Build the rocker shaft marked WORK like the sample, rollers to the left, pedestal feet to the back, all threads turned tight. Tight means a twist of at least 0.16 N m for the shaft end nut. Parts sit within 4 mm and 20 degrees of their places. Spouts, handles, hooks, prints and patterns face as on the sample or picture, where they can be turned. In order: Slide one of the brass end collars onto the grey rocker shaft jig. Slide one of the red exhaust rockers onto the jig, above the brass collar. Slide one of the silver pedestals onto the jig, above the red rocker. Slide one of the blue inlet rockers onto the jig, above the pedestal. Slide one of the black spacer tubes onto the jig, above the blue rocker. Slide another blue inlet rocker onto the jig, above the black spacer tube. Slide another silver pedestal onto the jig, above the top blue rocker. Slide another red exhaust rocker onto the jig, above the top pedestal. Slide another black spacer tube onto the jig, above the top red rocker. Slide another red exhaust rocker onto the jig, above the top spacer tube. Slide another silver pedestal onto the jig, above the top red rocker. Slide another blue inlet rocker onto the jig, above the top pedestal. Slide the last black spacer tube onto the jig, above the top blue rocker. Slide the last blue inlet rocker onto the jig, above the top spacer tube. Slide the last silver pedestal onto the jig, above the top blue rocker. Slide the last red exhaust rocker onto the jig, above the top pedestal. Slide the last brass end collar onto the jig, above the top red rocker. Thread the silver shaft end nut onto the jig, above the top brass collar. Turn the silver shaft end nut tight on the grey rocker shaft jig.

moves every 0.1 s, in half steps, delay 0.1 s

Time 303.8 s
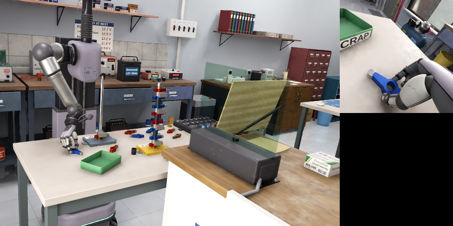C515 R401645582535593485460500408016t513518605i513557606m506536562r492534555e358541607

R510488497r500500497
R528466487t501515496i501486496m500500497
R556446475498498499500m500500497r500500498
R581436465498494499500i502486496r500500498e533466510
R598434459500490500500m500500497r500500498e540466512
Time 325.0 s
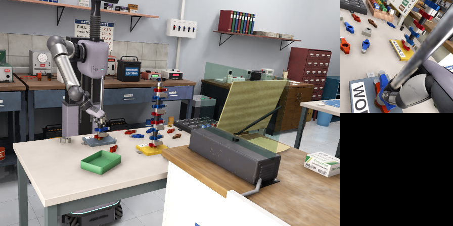C515 R423625623510593536597500475011t514521605i513553606m505537557r492535551e359534648

R501478503t500496500i500504500
R500466500t500493500i500511500m500500501r500500501
R489456483t500485500i500517499m500499503r500499503
R472454465t499487500i500516499
R439462463t499491500m500500504r500499503
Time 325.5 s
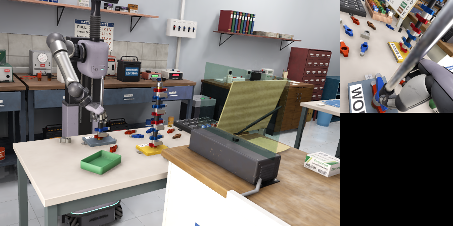C515 R422619621510593536597500474028t514511605i513566606m505536558r492535553e358530648

R410476478
R395496513
R395514549m500500501r500500501
R408528579m500500501e414484520
R422532598
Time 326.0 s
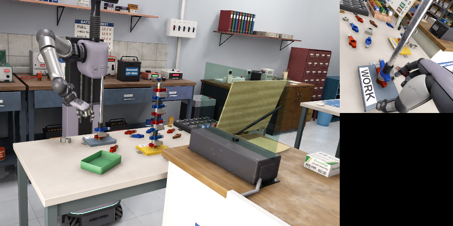C515 R403618621510593536597500474038t513505605i513573605m505536562r492534555e345526650

R444534609
R466532618
R496526624502500501500
R524520623
R552514616
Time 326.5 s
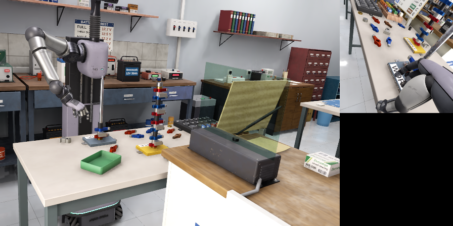C515 R394624645510593536597500474038t513505605i513573605m505536562r492534555e329525655

R572508607500502500500
R590502594
R599500585
R608500573
R615500565
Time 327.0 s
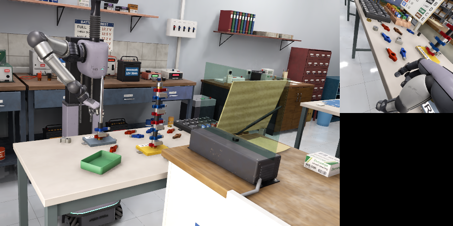C515 R411626666510593536596500473038t513505605i513573605m505536562r492534555e333531652

R620502556
R623504548
R626508539500502500500e612534489
R629510531e617530500
R630512523e622524510
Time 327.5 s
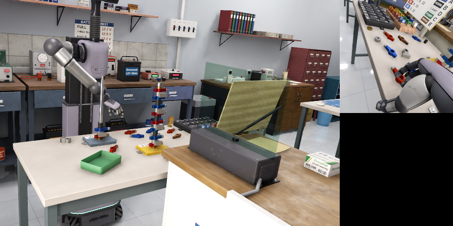C515 R437627677509593536596501473038t513505605i513573605m505536562r492534555e355537647

R631514515e626514522
R629518508
R623522500
R609520492499502497500
R593520489
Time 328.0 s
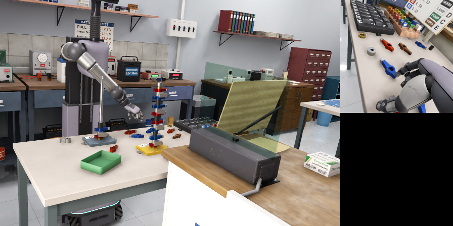C515 R465631679509593536596501473038t513505605i513573605m505536562r492534555e383541652

R574518488
R559514489
R539508493
hold
hold
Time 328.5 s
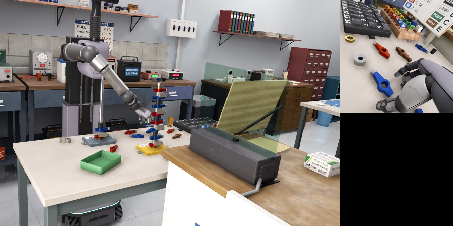C515 R479635676510593536596500472038t513505605i513573605m505536562r492534555e398543660

hold
hold
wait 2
R498500499
hold
hold
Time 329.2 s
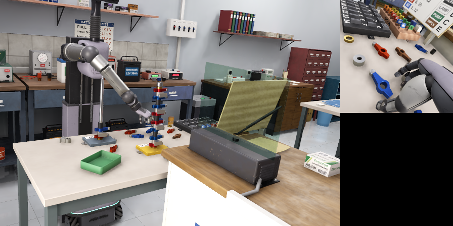C515 R479635676511593536596500472038t513505605i513573605m505536562r492534555e398543661

hold
R499498502
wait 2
R514510507500498500500t500504500i500493501
R526522509500496500500
R529532513i500494500
R524534509500496500500t500503500i500495500
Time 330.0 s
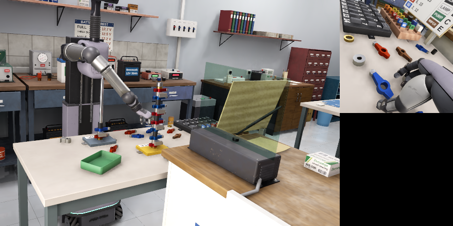C515 R480637677510593536596500473033t513507605i513569606m505536562r492534555e400545662

R514532507t500503500i500495500
R507530505t500503500i500495500
R503526503t500504500i500494500
R501522503t500504500i500494500
R500512500t500505500i500494500
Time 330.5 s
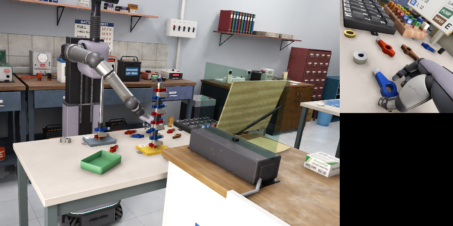C515 R484644678509593537597500475025t513511605i513561606m505536562r492534555e404551666

Rt500505500i500494500
Rt500505500i500494500
Rt500505500i500494500
Rt500503500i500496499
Rt500508498i501492497m500500499r500500499
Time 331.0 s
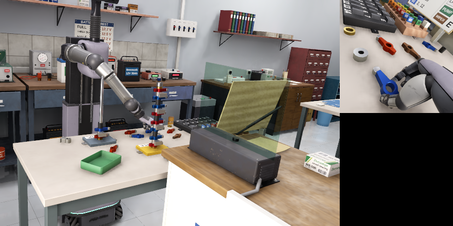C515 R484645678510593537597500475017t513516605i513554606m505536562r492534555e404553666

Rt501514497i502487495m500500497r500500497
R499494502t501516496i502486495
R499470502i502485495m500500497
R498438499m500500497r500500498
R492406487r500500498
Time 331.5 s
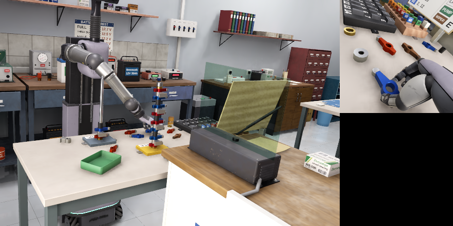C515 R484644678509593536597500475015t513517604i513553605m505536560r492534553e404552666

R482390472m500500497r500500498
R470390453
R458396438m500500497r500500498
R451402429500502500500
R446404425502504501500e453412500
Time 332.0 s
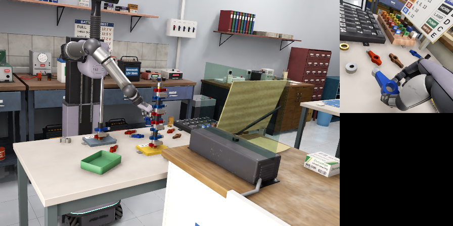C515 R480623670510593536597500474015t513518604i513553605m505537556r492534550e399532664

R447402428502506501500m500501498r500501498
R448398432502508501500
R451394440502508501500
R452390444502510501500
R454386451502508501500r499501499
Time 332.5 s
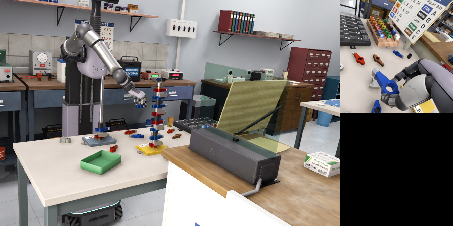C515 R468602655512592537595500470015t513518604i513553605m506538553r492535548e389514665

R452384455503508499500
R452384457503508499500
R449384458503510499500e460442541
R443388458502510501500
R437394456502510501500
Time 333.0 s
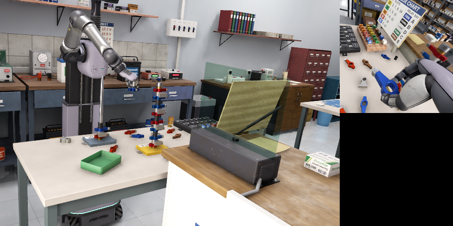C515 R458577644515591538593500464015t513518604i513553605m506538553r491536547e378499672

R426404452503508499500
R415418446503508499500
R406440441503508499500
R402462441503508499500
R409484446502506501500
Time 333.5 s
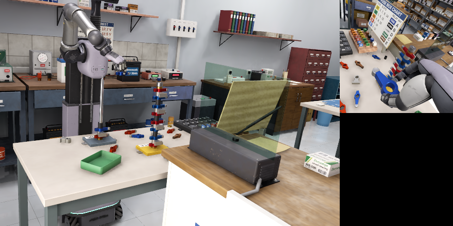C515 R442558633518591538590500457015t513518604i513553605m506538553r491536547e367492677

R419498454502506501500e460504488
R434508464e471506487
R448510473500502500500e477506487
R469508485
R486504493
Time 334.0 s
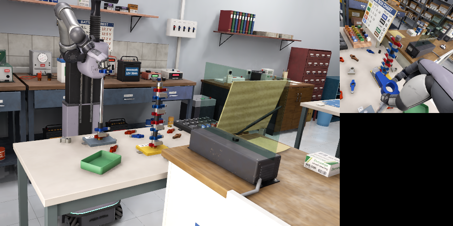C515 R425557623520590539589500454015t513518604i513553605m506538553r491536547e358492674

hold
hold
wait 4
R503498503
hold
hold
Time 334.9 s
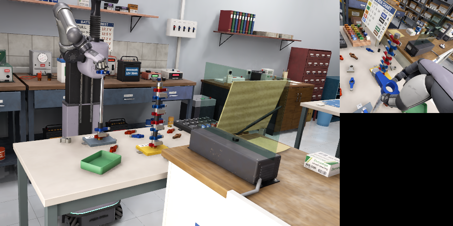C515 R423558622520590538589500454015t513518604i513553605m506538553r491536547e357493673

hold
R504502501
R506508502
R506518502
R504524501
R502528501
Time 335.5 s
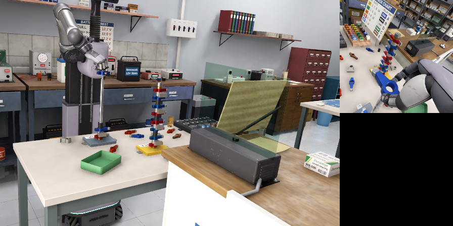C515 R423559622520590538589500454015t513518604i513553605m506538553r491536547e358493673

R501528503
R501530503500502500500
R501536503500504500500
R499550502500506500500
R499566502498508499500
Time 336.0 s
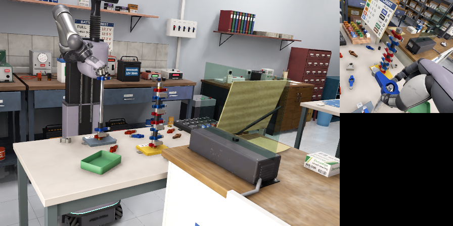C515 R424566622520590538588500453015t513518604i513553605m506538553r491536547e357495670

R501590503500510500500
R501608503500512500500
R499620502500514500500
R499624502498514499500
R499624504498514499500e489572449
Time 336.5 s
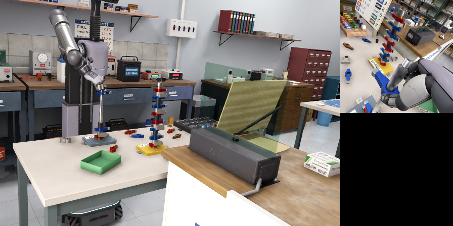C515 R424586622523590537585500447015t513517604i513553605m506538553r491536547e355503662

R499620504499514502500e487576453
R499604504499512502500e487574459
R499586502500510500500e485570465
R499566502498508499500
R499552502
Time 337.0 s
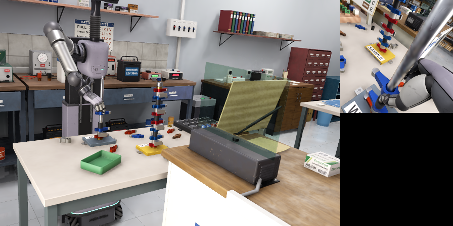C515 R423610622526590534579500439015t513517604i513553605m506538553r491536547e353519653

R501538503
R501528503
R501516503
hold
hold
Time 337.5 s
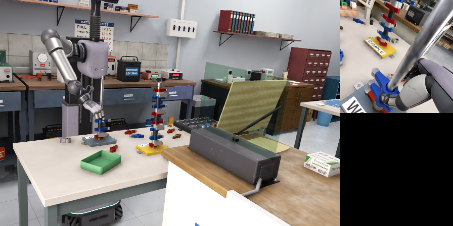C515 R423619622527590533578500437015t513517604i513553605m506538553r491536547e351527650

hold
Rt500508499i501493498
Rt501500500i500499500
R501494503t500498500i500501500
R501490503t500497500i500503500
R501478503t500497500i500504500
